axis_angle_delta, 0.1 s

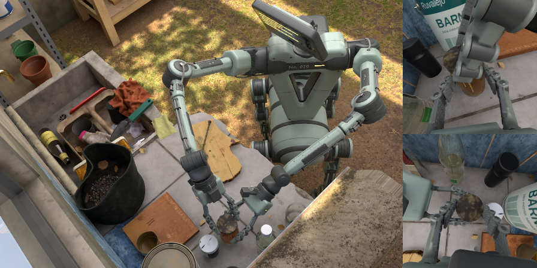R 715 -294 115, 41 30 -86, 60 -80 1, 63. L 717 -290 50, 55 -69 -47, -79 -62 -1, 63. Camera 1181 -175 1303, -55 -15 -82, -5 99 -14

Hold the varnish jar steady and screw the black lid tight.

right position: 0.0 0.1 -0.4; rotation: 0.02 0.05 -1.00 9.5; gripper: 5.0
left position: 0.0 0.0 0.0; rotation: -0.32 0.90 0.30 0.3; gripper: 5.0
